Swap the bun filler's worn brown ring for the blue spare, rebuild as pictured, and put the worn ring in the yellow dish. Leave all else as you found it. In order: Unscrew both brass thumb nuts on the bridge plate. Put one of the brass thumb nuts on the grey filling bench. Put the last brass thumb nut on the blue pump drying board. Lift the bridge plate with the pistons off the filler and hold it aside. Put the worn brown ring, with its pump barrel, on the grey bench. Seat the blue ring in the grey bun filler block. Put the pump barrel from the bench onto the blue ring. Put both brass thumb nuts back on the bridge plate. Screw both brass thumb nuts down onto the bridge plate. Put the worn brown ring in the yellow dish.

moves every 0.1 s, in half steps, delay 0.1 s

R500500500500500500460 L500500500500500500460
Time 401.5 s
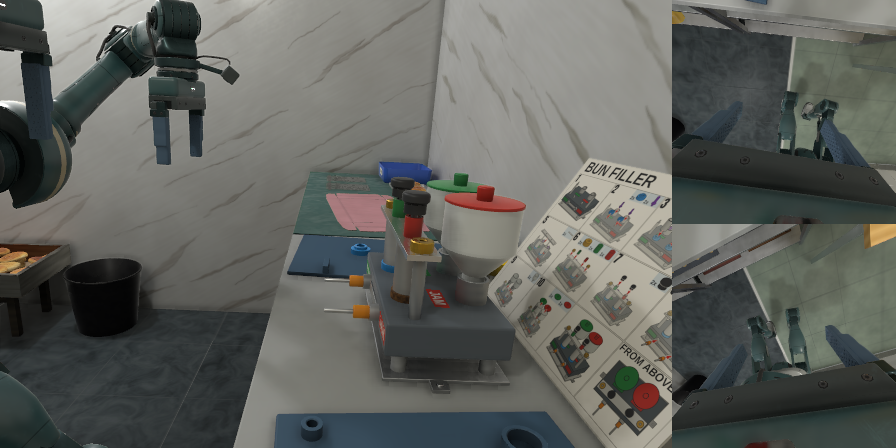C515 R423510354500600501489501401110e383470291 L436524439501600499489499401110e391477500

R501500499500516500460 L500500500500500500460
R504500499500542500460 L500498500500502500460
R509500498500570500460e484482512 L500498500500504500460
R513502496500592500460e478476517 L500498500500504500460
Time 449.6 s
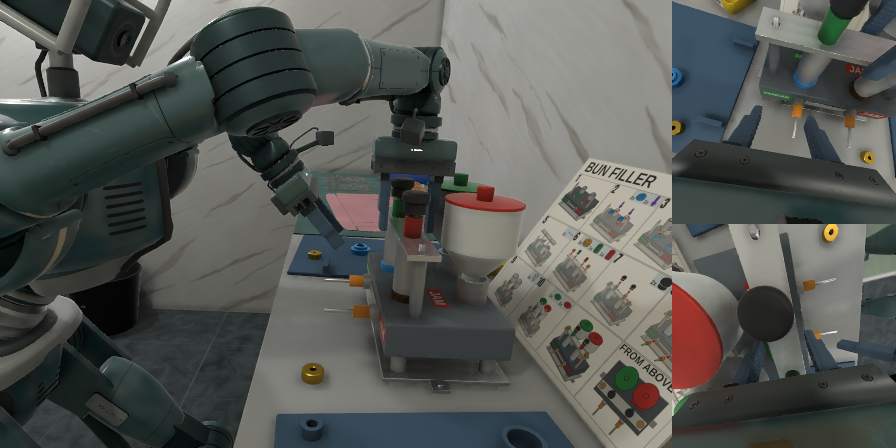C515 R529540407500600500400500498055e485493346 L505551427565576503503501400059e467479493

hold
hold
hold
hold
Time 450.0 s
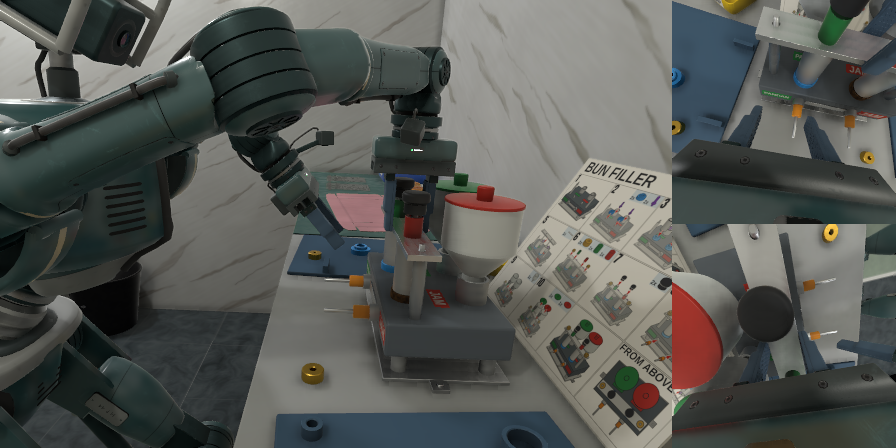C515 R529540407500600500400500498040e485493346 L505551427565576503503501400059e467479493

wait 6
R500488500
R500476500
R500462500
R500450500
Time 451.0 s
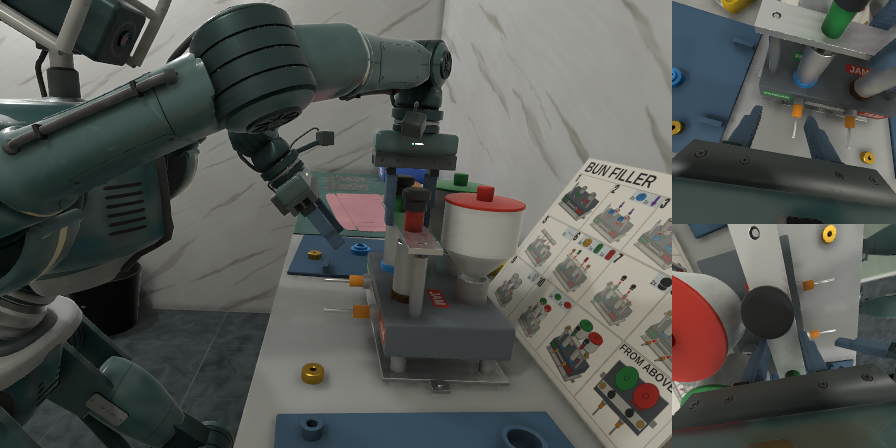C515 R529536407500600500400500498040e484492347 L506551427565576503503501400059e467479493

R500430500
R500418500
R500422494
R501438486
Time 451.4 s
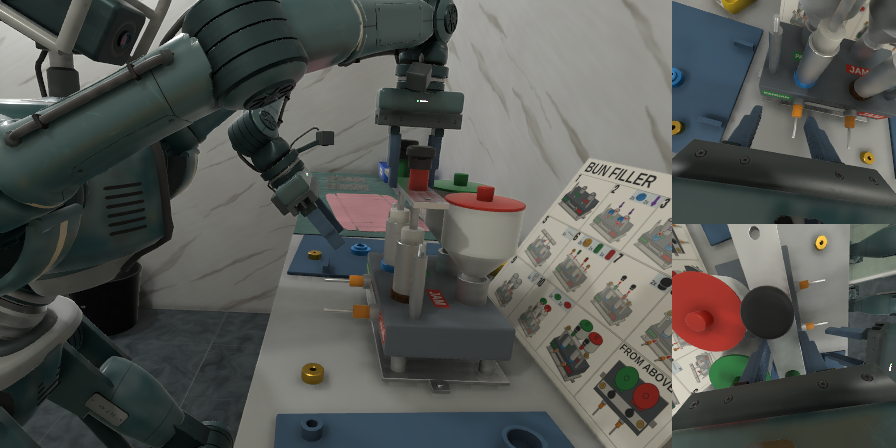C515 R529520406500600500400500498040e481487352 L505551427565576503503501400059e467479493

R501464462
R502484436 L500500500
R505496412
R503498401
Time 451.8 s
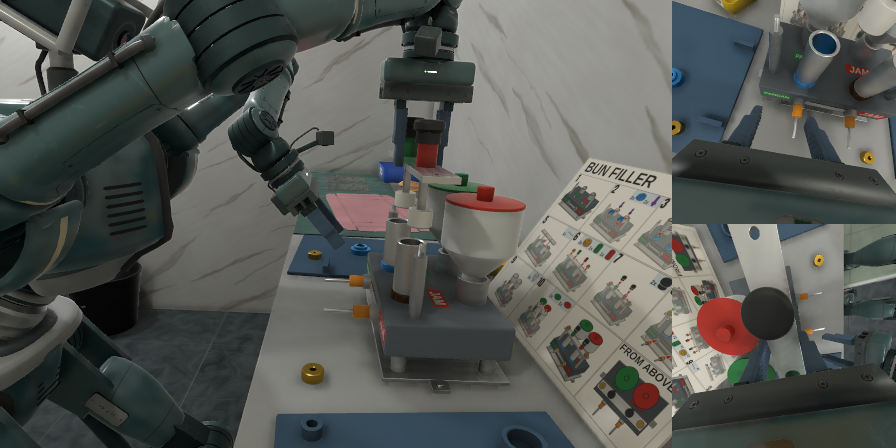C515 R529516393500600500400500497040e480485342 L506551427565576503503501400059e467479493

R503498398
R503496398e479502425 L501500499
R501496400e477502432 L506498489
R503496401e474500438 L511496474
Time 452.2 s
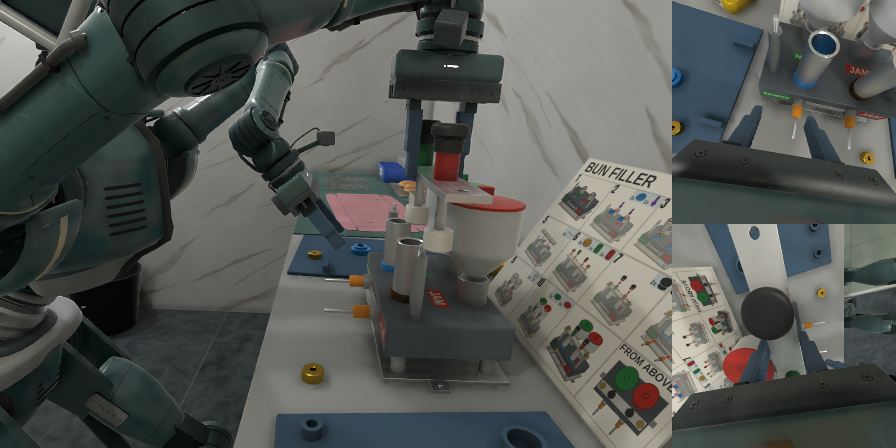C515 R530516371500600500400500497040e476486324 L506551426565576503503501400059e468479492

R502498407e472494447 L524494449
R502498418e478498458 L538494428
R502498442e485502471 L546492413
R502498466 L548488406
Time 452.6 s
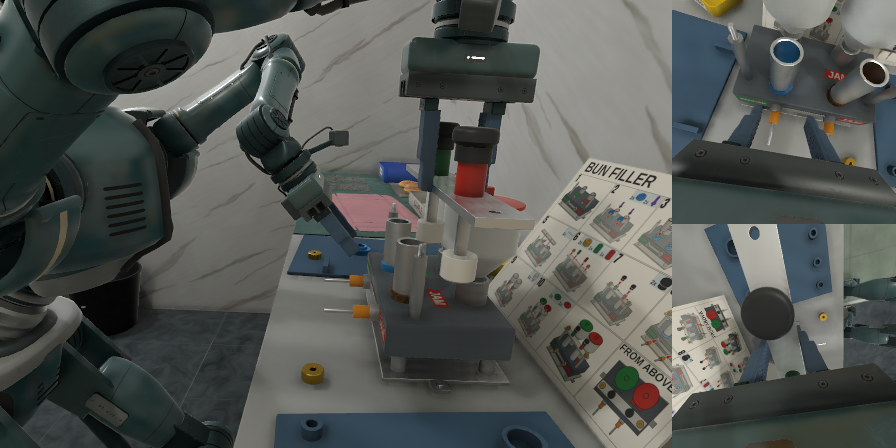C515 R530516353500600500400500497040e471486315 L514550411565576503503501400059e473479478

R499496487 L545490409
R499496496 L541490420
L532492442
L519496464
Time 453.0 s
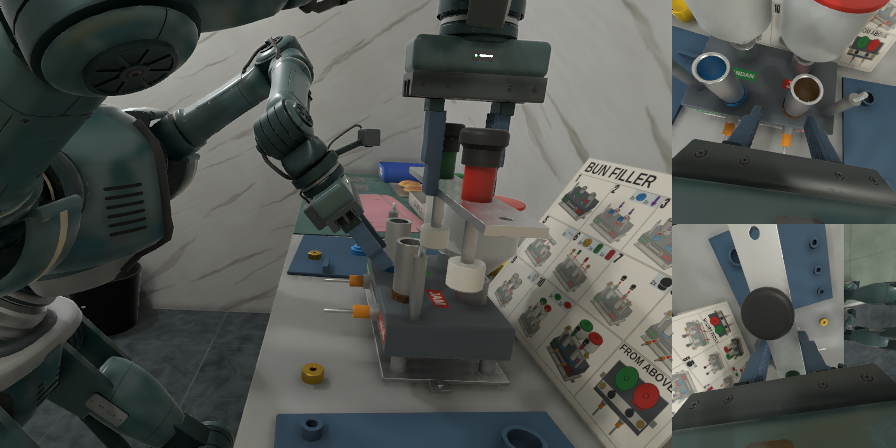C515 R530516351500600500400500497040e470486314 L522548394564577503504502400059e477483462

L507498483
L502498496
hold
hold
hold
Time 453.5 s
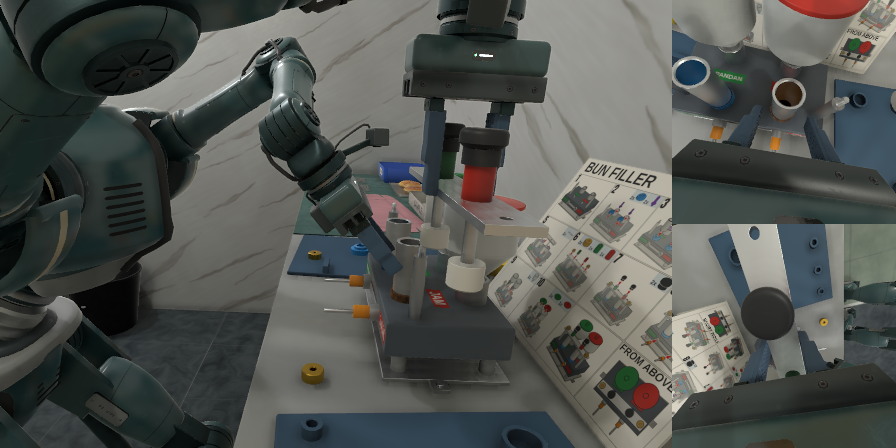C515 R530516351500600500400500498040e470486314 L523547392565576503503501400059e477483460

L506510500
L516522499
L527536500
L533542500
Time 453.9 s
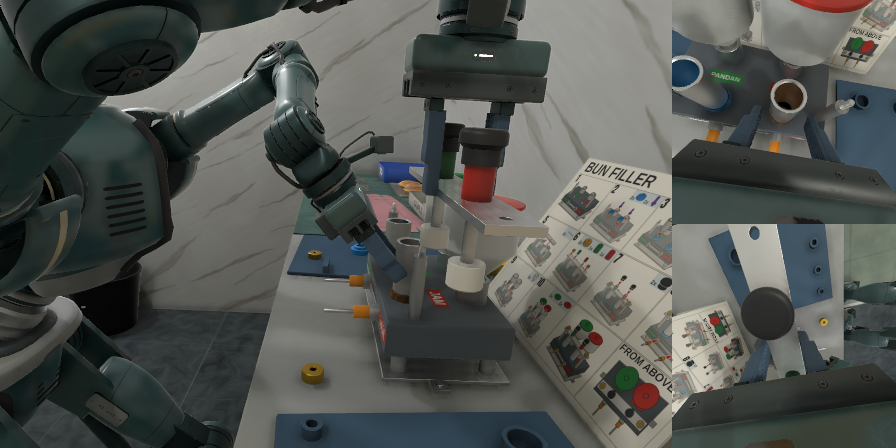C515 R530516351500600500400500497040e470486314 L527552392565576503503501400059e479486460

L528536502
L518524502
L508510500
hold
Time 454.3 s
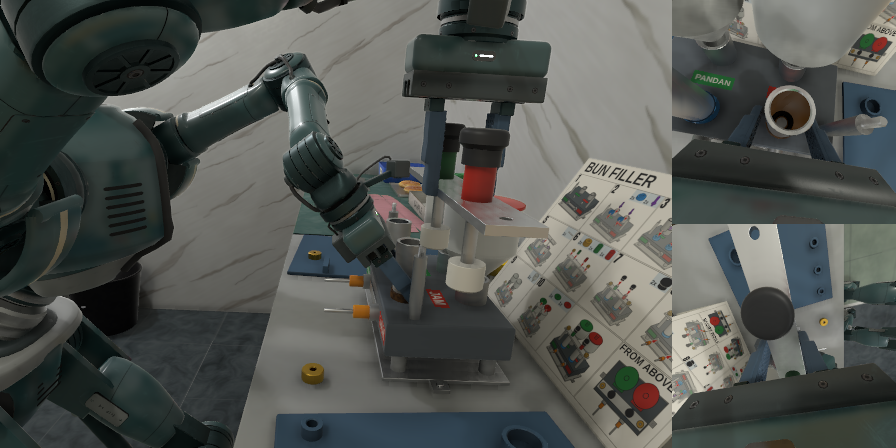C515 R530516351500600500400500497040e470486314 L531558392565576503503501400059e481490459

hold
L500500500500500500472
hold
hold
hold
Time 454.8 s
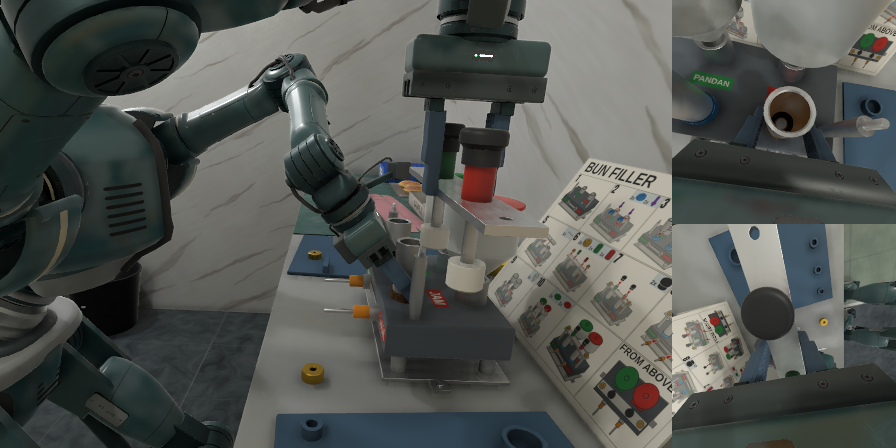C515 R530516351500600500400500497040e470486314 L532558392565576504504502400043e481490459

L497500497
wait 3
L497490497
L497480497
L497464497
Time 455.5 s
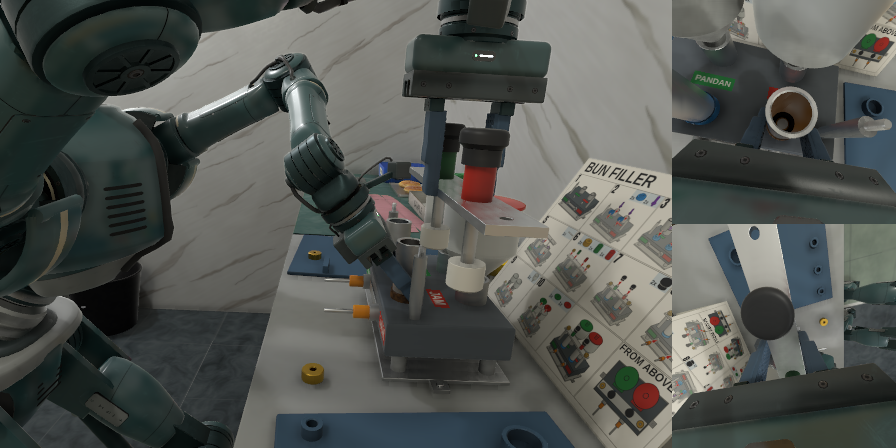C515 R531516351500600500400500497040e470486314 L532558392564577504504502400042e481490459

L495450497
R496494501500500500500 L479450497e481468503
L456480499
L435496499
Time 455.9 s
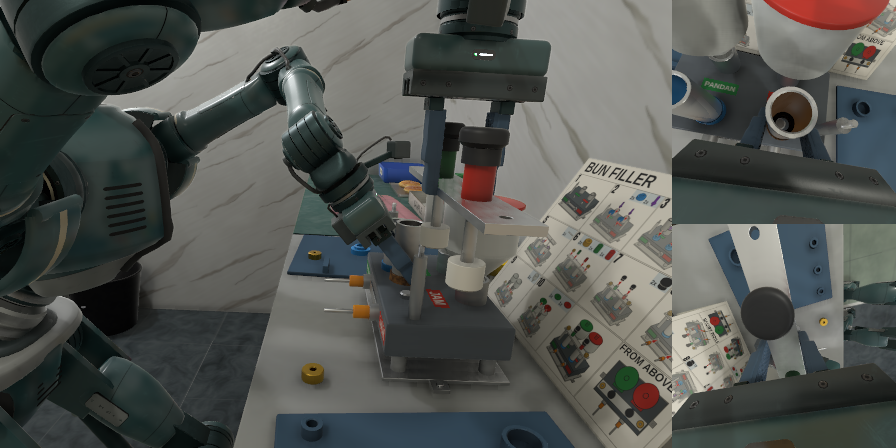C515 R530516351500600500400500498040e470486314 L528550392565576503503501400042e478484460

L416500505
L415502528
L430504554
L455504578
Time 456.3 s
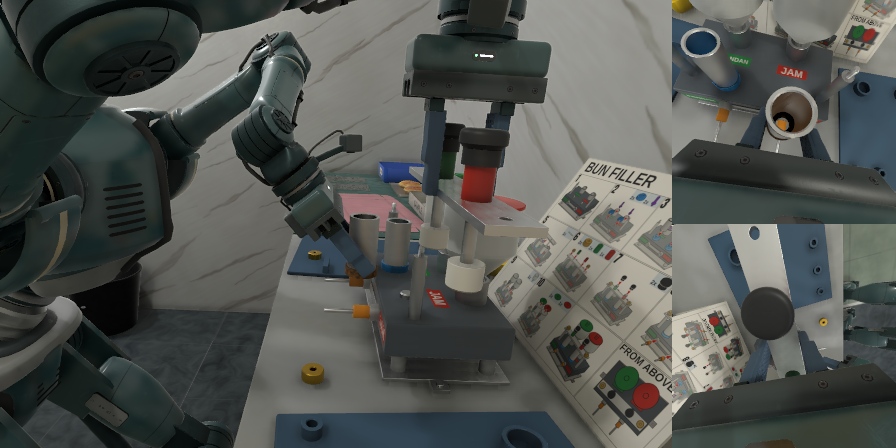C515 R530516351500600500400500498040e470486314 L511550396565576503503501400042e474479465

L472506598
L483506604
L484506605e470498599
L484510603e465502596
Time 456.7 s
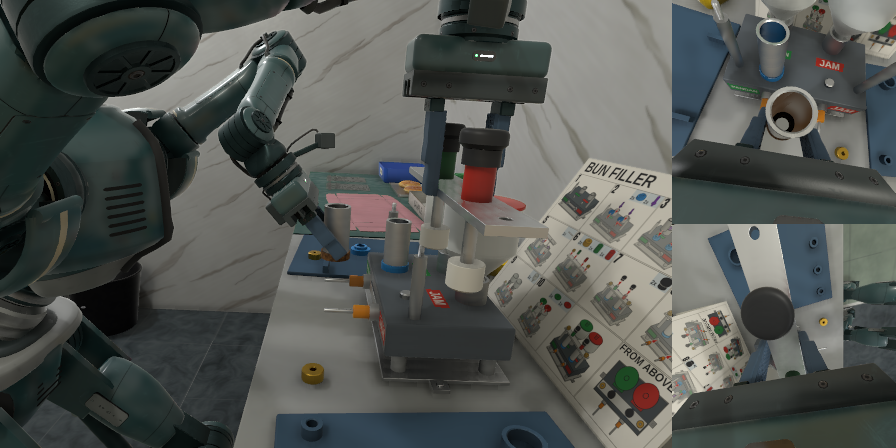C515 R530516351500600500400500498040e470486314 L505551417565576503503501400042e470478485

L486518598
L490542579
L493564552
L494580527
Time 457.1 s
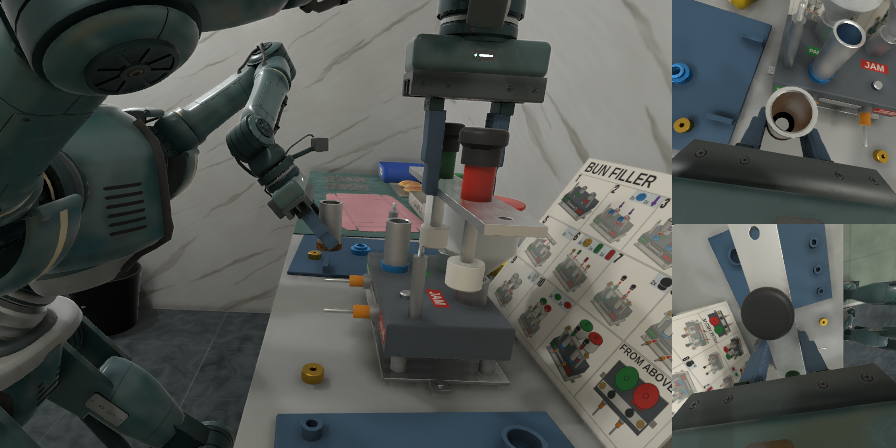C515 R530516351500600500400500498040e470486314 L503558435565576503503501400042e467484501

L497582508
L499564499
L499542499e522522483
L499526499
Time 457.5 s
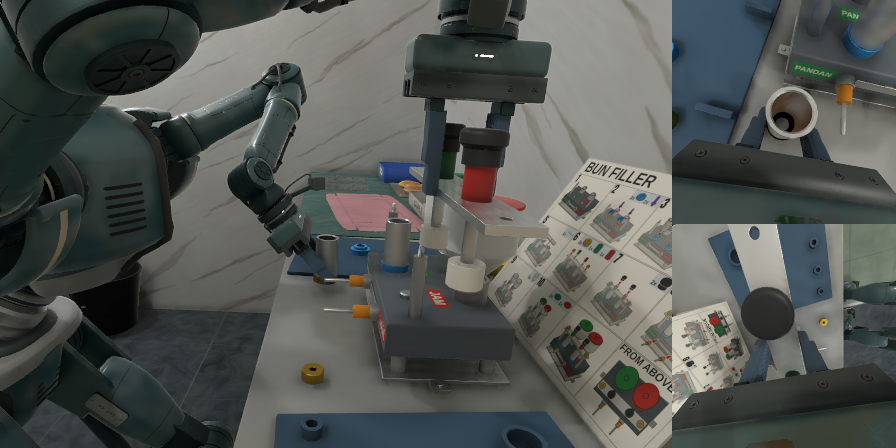C515 R531516351500600500400500498040e470486314 L503574437565576503503502400042e474492498

L500518500499500499518
L500510500
hold
hold
